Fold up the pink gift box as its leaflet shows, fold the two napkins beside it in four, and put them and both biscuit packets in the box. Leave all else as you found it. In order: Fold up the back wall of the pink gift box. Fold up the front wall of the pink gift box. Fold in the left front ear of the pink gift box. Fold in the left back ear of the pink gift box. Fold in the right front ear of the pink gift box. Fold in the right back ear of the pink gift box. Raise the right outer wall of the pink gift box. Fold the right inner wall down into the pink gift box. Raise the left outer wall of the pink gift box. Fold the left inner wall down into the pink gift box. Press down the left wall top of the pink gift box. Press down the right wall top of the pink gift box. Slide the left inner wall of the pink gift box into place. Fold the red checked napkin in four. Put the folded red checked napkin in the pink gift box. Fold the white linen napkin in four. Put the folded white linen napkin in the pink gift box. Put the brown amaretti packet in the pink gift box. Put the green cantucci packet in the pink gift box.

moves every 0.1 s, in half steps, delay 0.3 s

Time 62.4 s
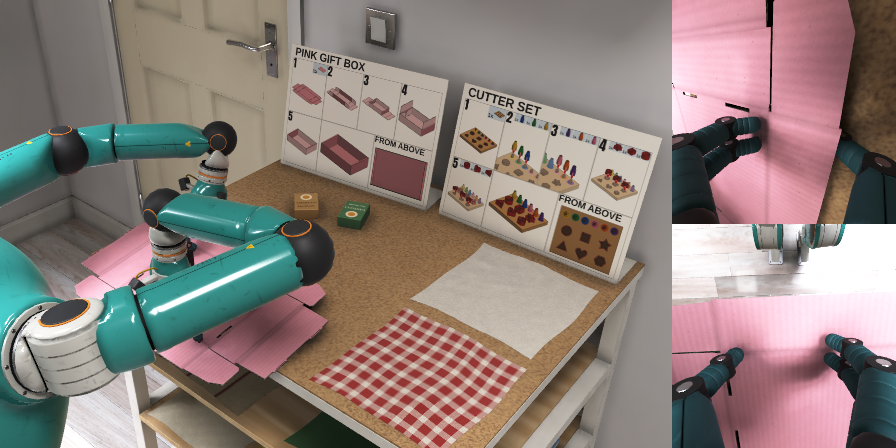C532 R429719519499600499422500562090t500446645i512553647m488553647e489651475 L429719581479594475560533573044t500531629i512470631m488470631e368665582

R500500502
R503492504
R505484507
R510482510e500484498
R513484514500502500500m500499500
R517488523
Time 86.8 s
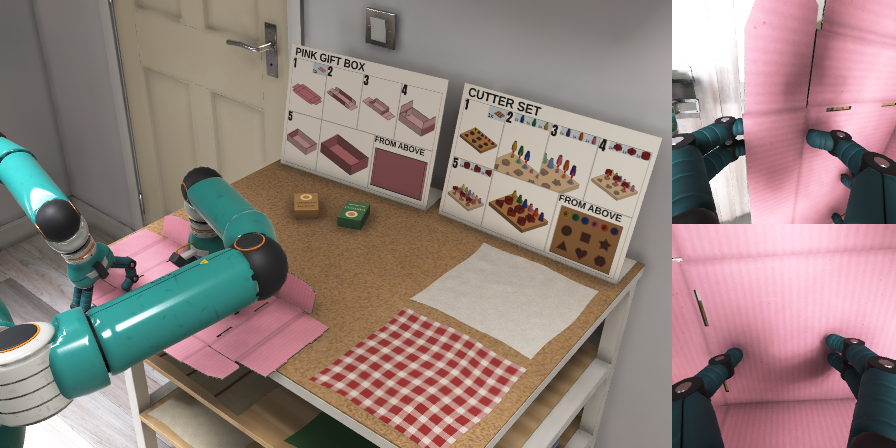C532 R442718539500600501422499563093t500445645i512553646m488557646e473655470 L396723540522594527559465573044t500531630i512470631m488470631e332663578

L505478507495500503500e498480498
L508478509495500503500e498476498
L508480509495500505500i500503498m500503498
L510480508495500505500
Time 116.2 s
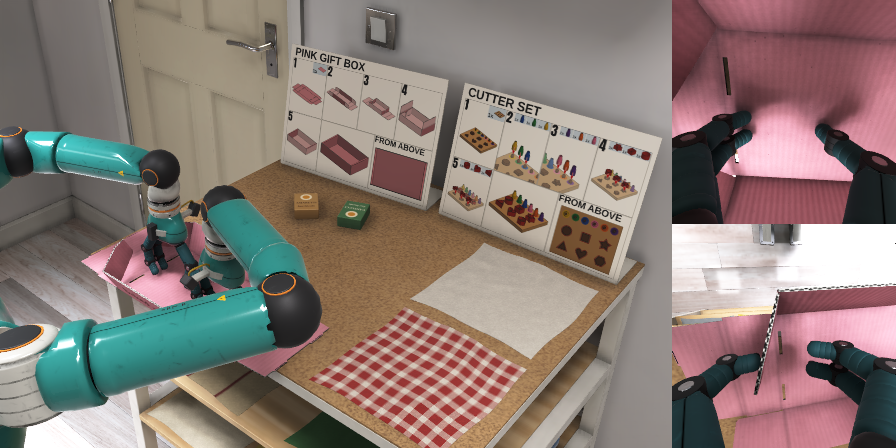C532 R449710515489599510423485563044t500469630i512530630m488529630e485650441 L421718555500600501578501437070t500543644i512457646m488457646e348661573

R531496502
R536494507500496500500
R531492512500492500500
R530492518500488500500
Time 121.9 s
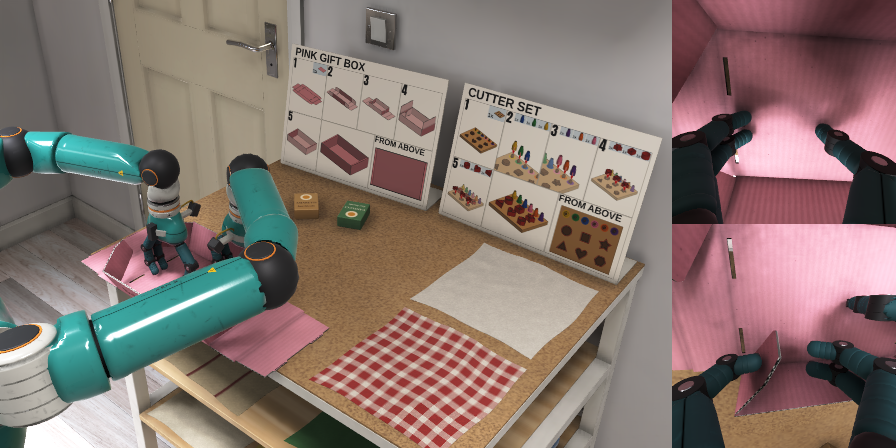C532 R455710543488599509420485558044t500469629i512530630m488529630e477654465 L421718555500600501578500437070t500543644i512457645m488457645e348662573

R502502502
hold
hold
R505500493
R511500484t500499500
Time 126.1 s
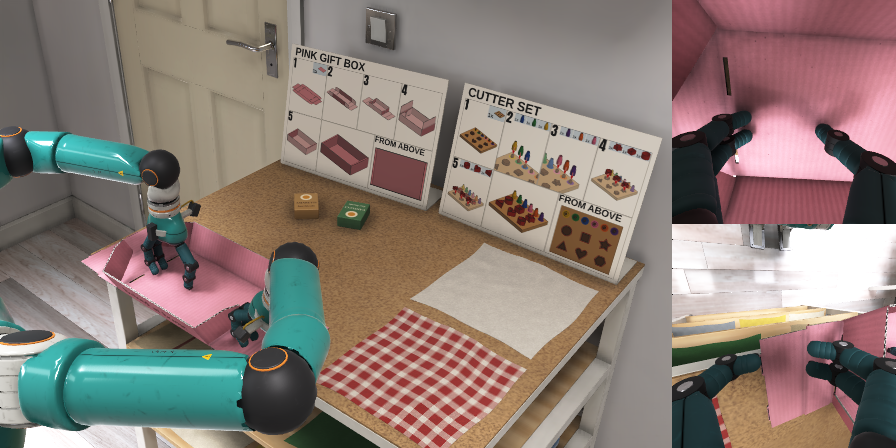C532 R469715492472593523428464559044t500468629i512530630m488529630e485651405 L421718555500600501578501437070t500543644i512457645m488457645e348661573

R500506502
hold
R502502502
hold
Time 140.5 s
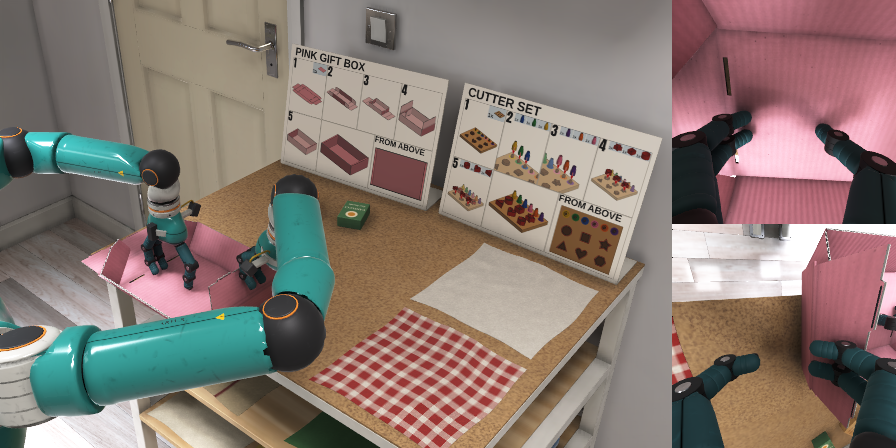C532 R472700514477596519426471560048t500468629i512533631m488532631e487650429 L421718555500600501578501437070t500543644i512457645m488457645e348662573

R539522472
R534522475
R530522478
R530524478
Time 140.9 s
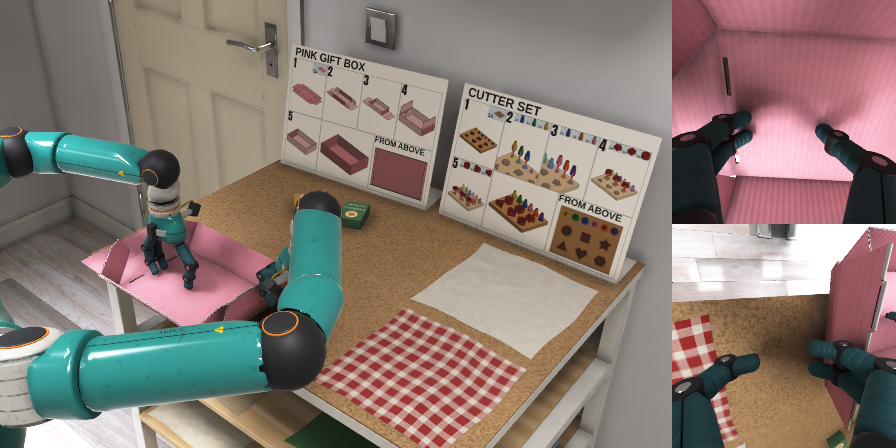C532 R481704506477596519426471560047t500468629i512531631m488532631e487651422 L421718555500600501578501437070t500543644i512457645m488457645e348662573

R527522480
R518514490
R508506498
Li500501500
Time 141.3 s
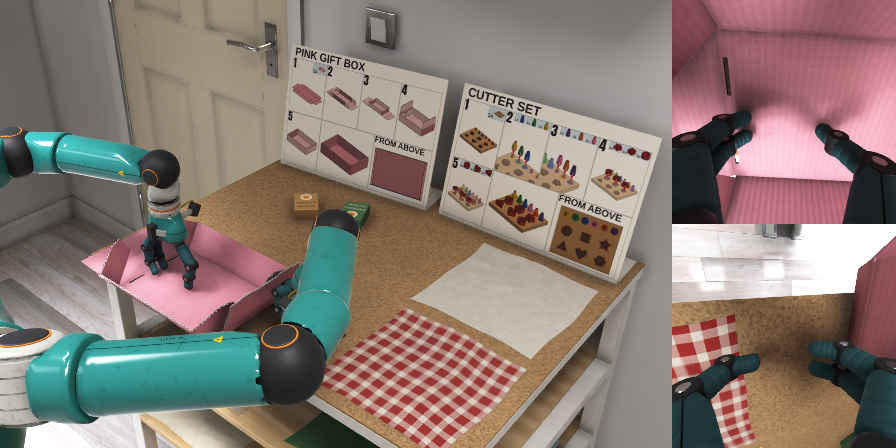C532 R488709501477596519426470560047t500468629i512531631m488532631e487652417 L421718555500600501578501437070t500543644i512457645m488457645e348662573

hold
R500502502 L500524500t500504501
L500508500i500500501m500501501
L500490500t500504502i500500502m500501502
L500474500i500499501m500500502
L500462500i500498501m500498501
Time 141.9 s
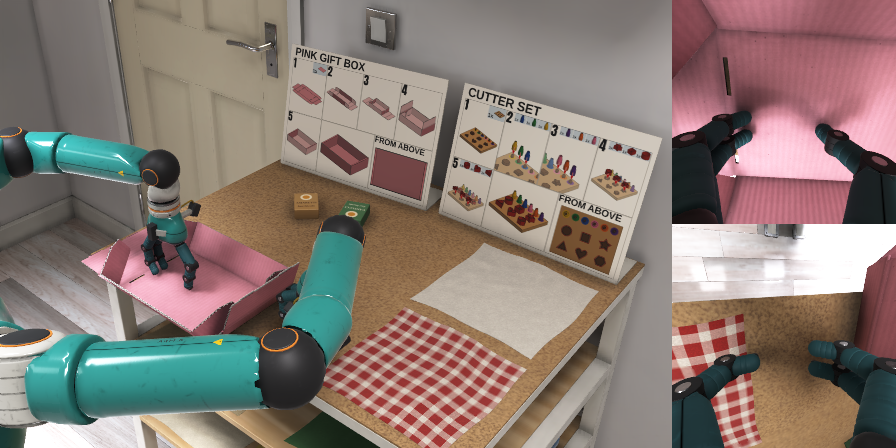C532 R489709500477596519426471560047t500468629i512531631m488532631e487653416 L421718555500600501578500437070t500544644i512457645m488457645e348662573

L500468500500496498500t500499500m500498500
L500476500500490498500t500500499i500497500m500497500
L502482502500484498500
L502484502500482498500t500502500i500497500m500496500
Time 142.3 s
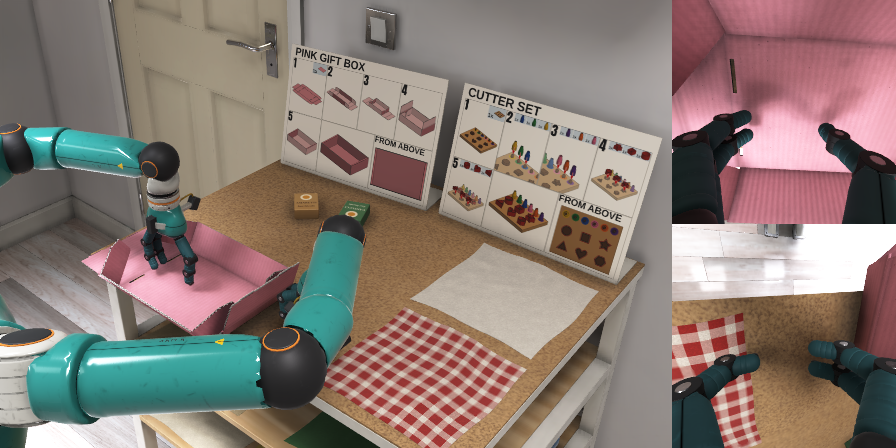C532 R489710500477596519426471560047t500468629i512531631m488532631e487653416 L421713555500600500578500437074t500548646i512456647m488457647e348659573

L502484502502478498500m500497499
L505484503501476496500t500504500i500496500m500496499
L507486505501474496500t500503500
L509486506501474496500t500504500i500496500m500496500
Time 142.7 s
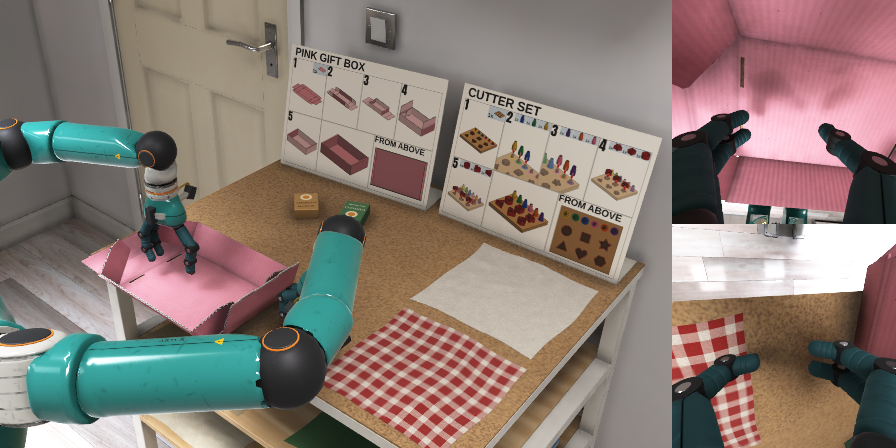C532 R489710500477596519426471560047t500468629i512531631m488532631e487652416 L421709555502600500584499446077t500548645i512454647m488454647e348657573

L511486506501472494500t500503500i500497500m500496500
L511488506499470494500t500503500i500497500
L510490508499468496500t500504500i500496500m500496500
L512492510501466496500t500503500
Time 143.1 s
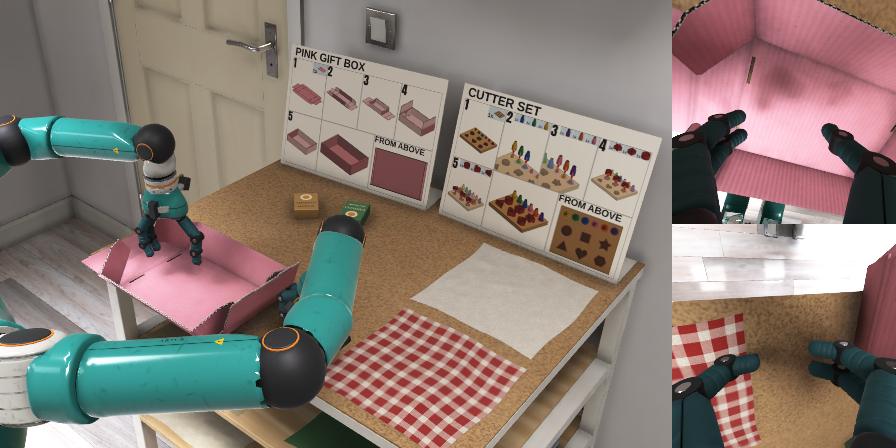C532 R489710500477596519426471560047t500468629i512531631m488532631e487652416 L423705556505600502593496463085t500551645i512450647m488450646e347655573

L514494509503464493500t500505500i500495500m500495500
L514494507501464494500t500503500i500497500m500497500
L512496508501466494500t500505500i500495500m500495500
L512496510501464494500t500503500i500497500m500497500
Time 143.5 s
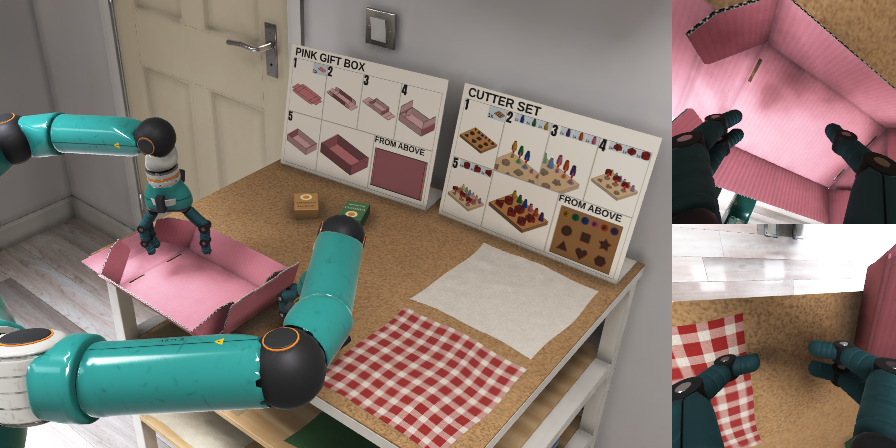C532 R489710500477596519426471560047t500468629i512531631m488532631e487653416 L425703558508600503599493486093t500556646i512446647m488446647e348654573

L512498510501464494500t500505500i500495500m500495500
L513498512501464494500t500503500m500497500
L513498512501466494500t500504500i500495500m500495500e505490497
L512498510501466494500m500497500
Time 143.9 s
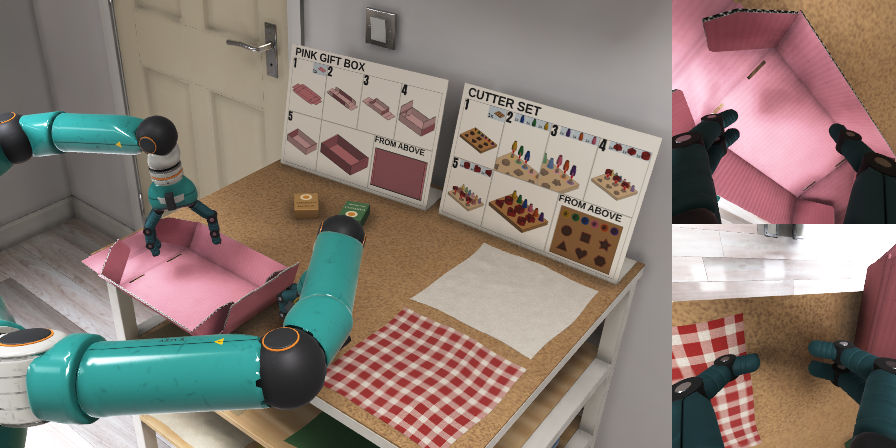C532 R489710500477596519426471560047t500468629i512531631m488532631e487653416 L428702560511599506598488513102t500560646i512441647m488441647e349654572

L512498510501466494500t500504500i500496500m500496500
L512498510501468496500m500497500
L510500508501472496500t500504500i500497500m500496500
L509500506501472496500t500503500i500497500m500497500
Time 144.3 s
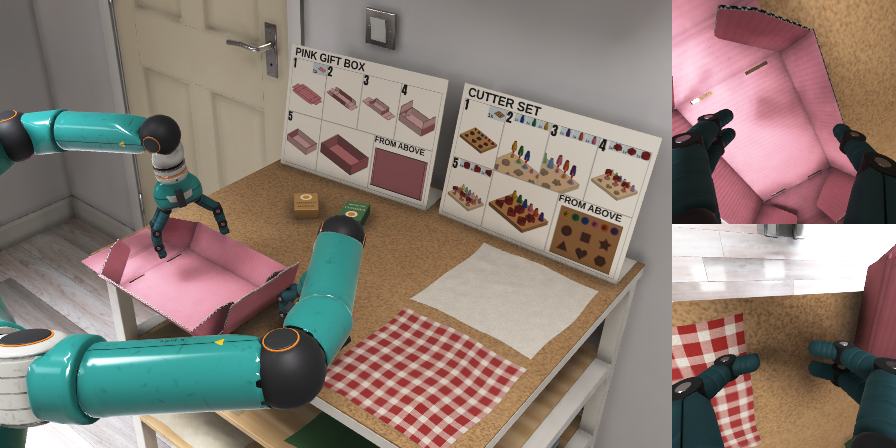C532 R489710500477596518426471560047t500468629i512531631m488532631e487653416 L431701562514599510591483538112t500565646i512436647m488436647e350653572

L507500505501474496500t500503500m500497500
L505500505501476496500t500503500i500497500m500497500
L503500504501478496500t500502500m500498500
L503500504501480496500t500502500i500498500m500498500
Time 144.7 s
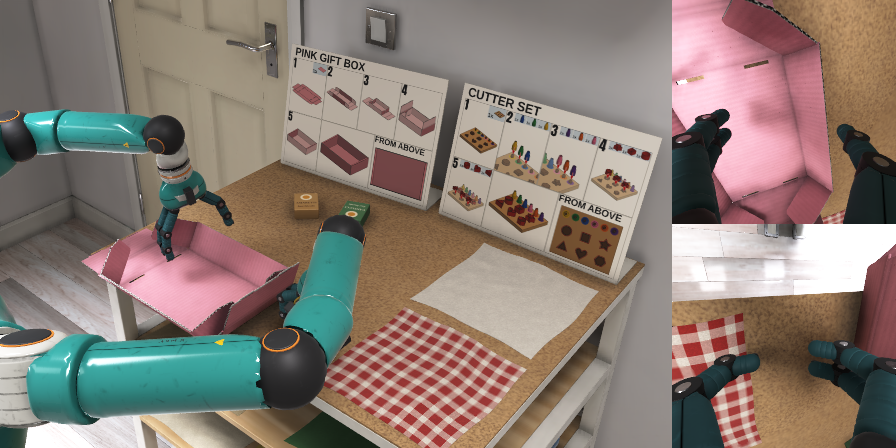C532 R489710500477596519426471560047t500468629i512531631m488532631e487653416 L433701564515598514579480558121t500569646i512432647m488432647e351652571

L502502502502482498500
L500504500500484498500
L500514500500490498500
L500526500
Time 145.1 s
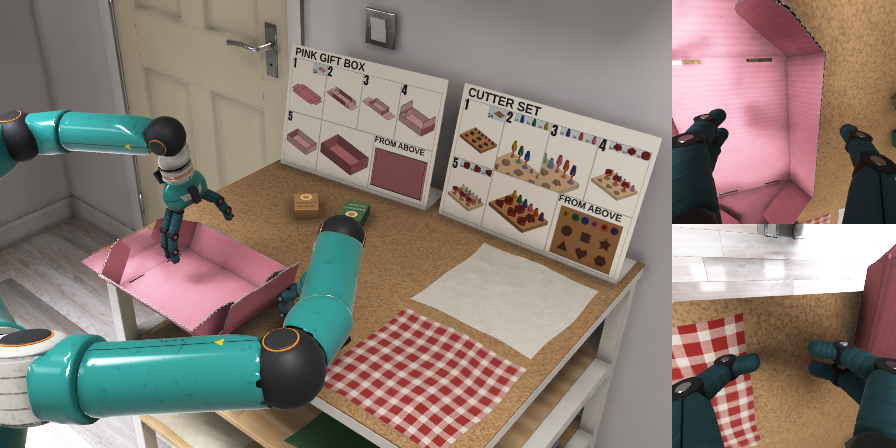C532 R489710500477596519426471560047t500468629i512531631m488532631e487653416 L434701565515597517567477570126t500573645i512429647m488428647e352652571

L500538500
L500540498
L500526498
L500508500
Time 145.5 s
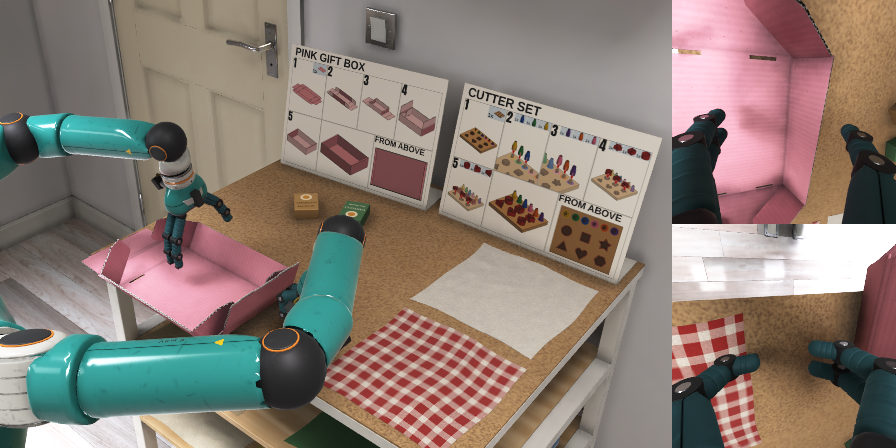C532 R489710500477596519426471560047t500468629i512531631m488532631e487653416 L434704565515597518561476575126t500573645i512428647m488428647e352654571

hold
hold
L500504500
L500512502
L500516502
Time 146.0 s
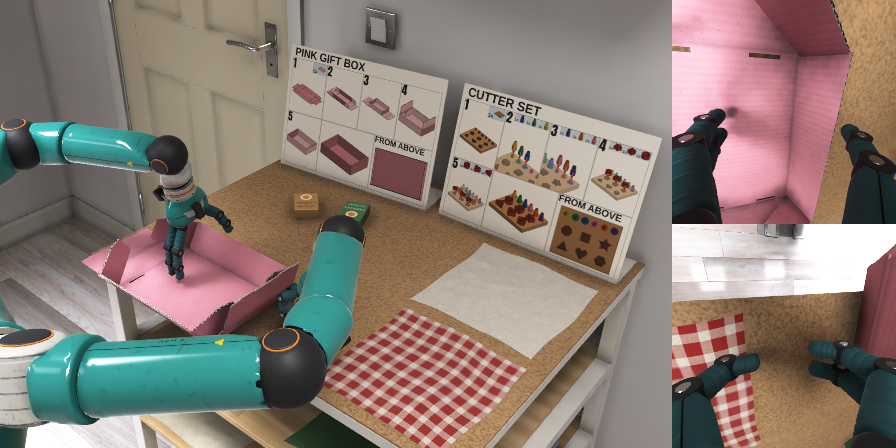C532 R489710500477596519426471560047t500468629i512531631m488532631e487653416 L434709565515597518561476575126t500573645i512428647m488428647e352657571

L502518502
L502520500
L500520502
L500518502
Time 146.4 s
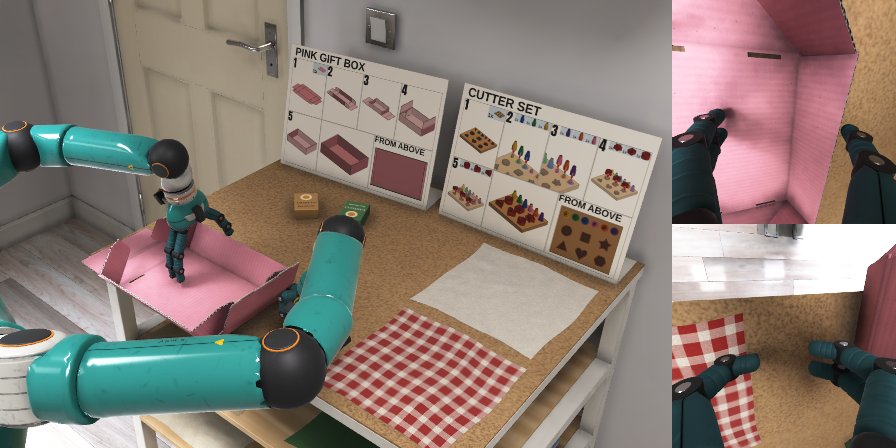C532 R489710500477596519426471560047t500468629i512531631m488532631e487653416 L434712566515597518561476575126t500573645i512428647m488428647e352658571

L500518502m500501500
L500516500i500501500
L498512500
hold
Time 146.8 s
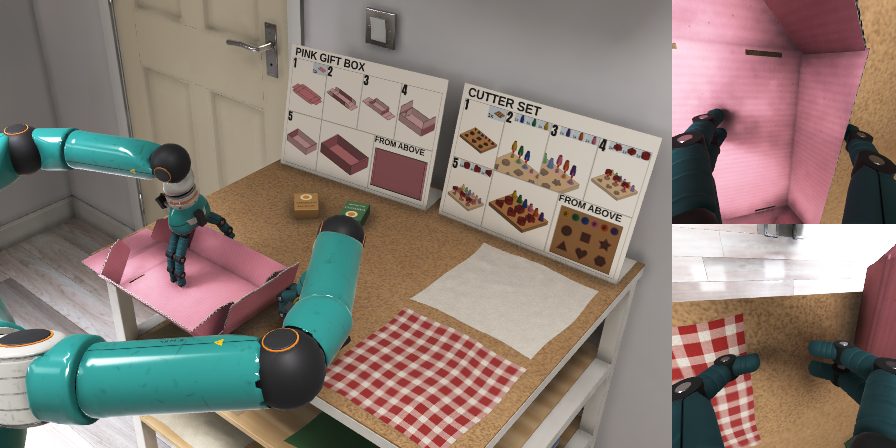C532 R489710500477596519426471560047t500468629i512531631m488532631e487653416 L435714566515597517562477575126t500573645i512427647m488427646e353659571

Lm500501501
L500512502
hold
hold
Lm500502501
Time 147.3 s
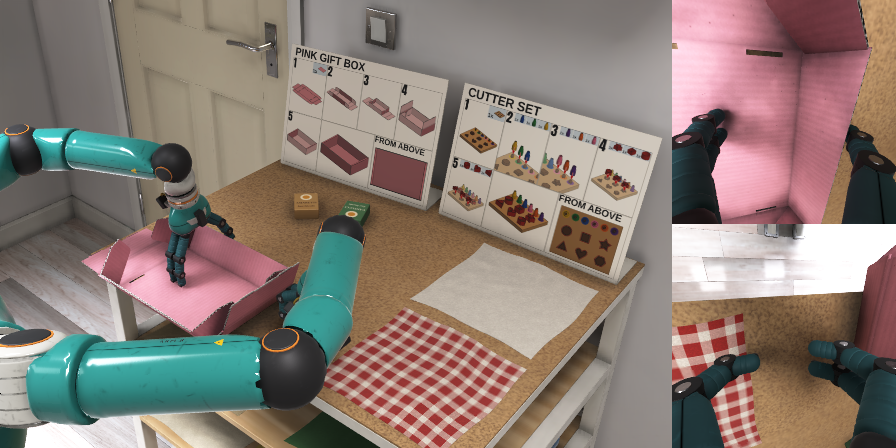C532 R489710500477596519426471560047t500468629i512531631m488532631e487653416 L435714566514598517562478575126t500573645i512428646m488428646e353659571

hold
L498512500t500498501i500503501
Lt500491502i500507502m500507502
L498514498t500484504i500513504m500513504
Lt500475505i500521505m500521505
Lt500478504
L501514504t500482502i500520504m500520504
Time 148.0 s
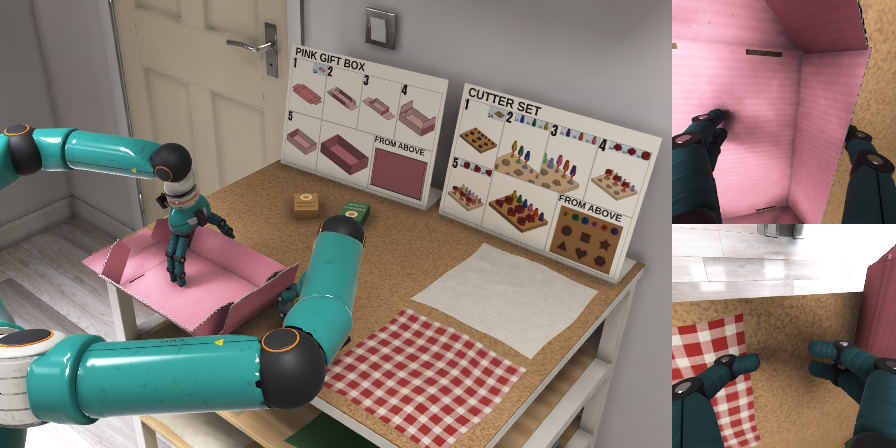C532 R489710500477596519426471560047t500468629i512531631m488532631e487653416 L435714566514598516562478575126t500571646i512428646m488428647e353659571

L501514504t500488500i500516502m500517502
L499514504t500490499i500515501m500517502
L498514502t500490498i500515500m500516500
Lt500489496i500515498m500516499
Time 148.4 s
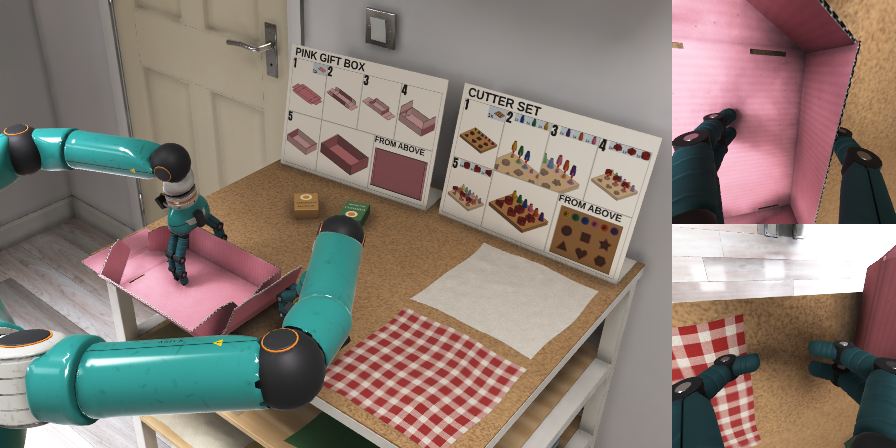C532 R489710500477596519426471560047t500468629i512531631m488532631e487653416 L434714565514598516562479575092t500548651i512440650m488438649e353659571

L498512502t500490496i500511497m500518498
Lt500494496m500515498
L498510500t500498498i500501498m500507498
L498506498t500509500i500492500m500494500
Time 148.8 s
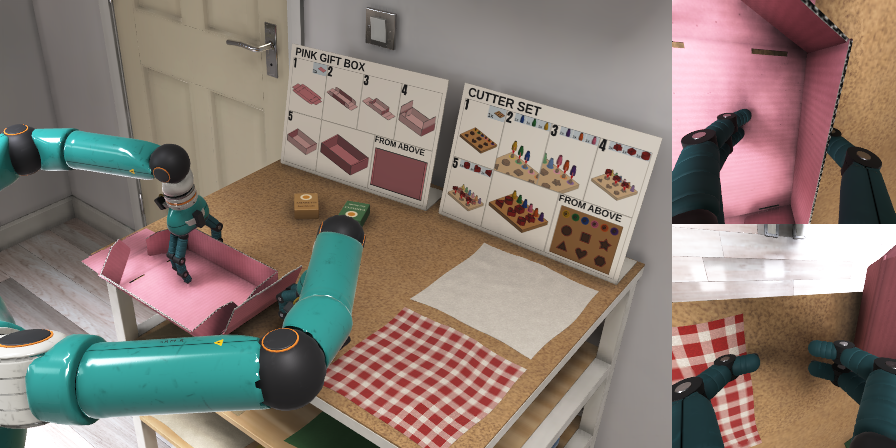C532 R489710500477596519426471560047t500468629i512531631m488532631e487653416 L434714565514598516562478576068t500538649i512458650m488449649e352659571

Lt500519500i500483499m500485499
Lt500521500i500481500m500482500
Lt500517499i500481499m500482499
Lt500507499i500483498m500484499
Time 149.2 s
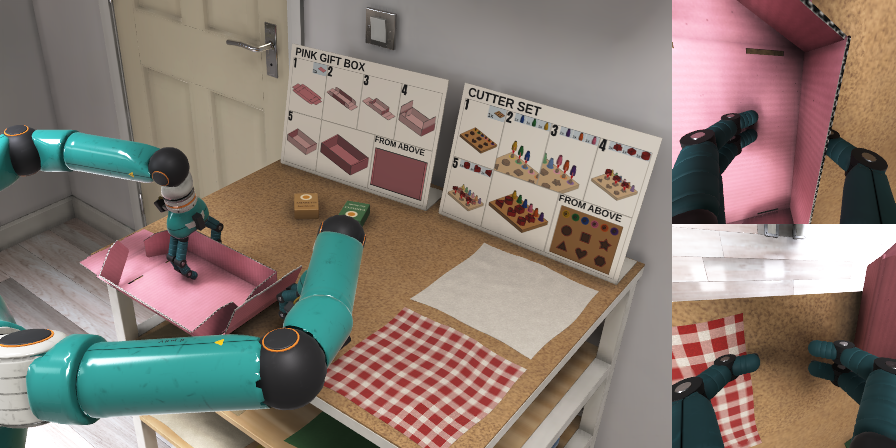C532 R489710500477596519426471560047t500468629i512531631m488532631e487653416 L434715565515597518561477575057t500536646i512463647m488462647e352660571

Li500484498m500486499
Li500486498m500487498
hold
Lm500489498
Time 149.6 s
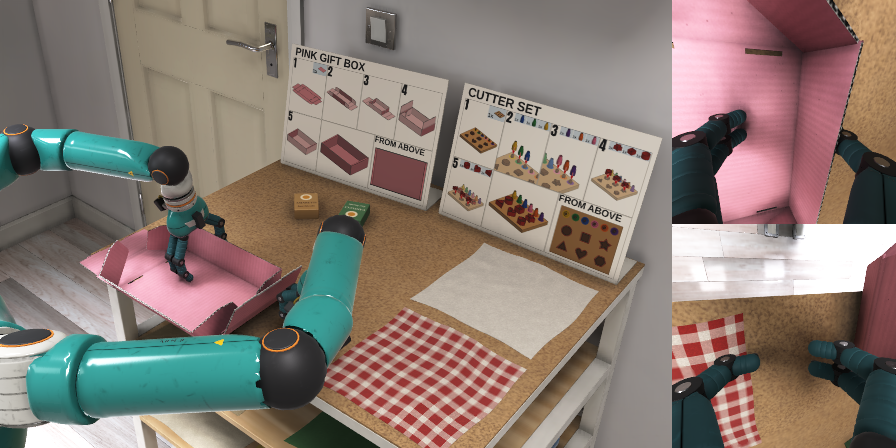C532 R489710500477596519426471560047t500468629i512531631m488532631e487653416 L434714565515597518561476575092t500557646i512449647m488449647e352660571

L498512498m500492499
Li500494499
L496514499t500496501i500502501m500503501
Lt500488501i500510502m500510502
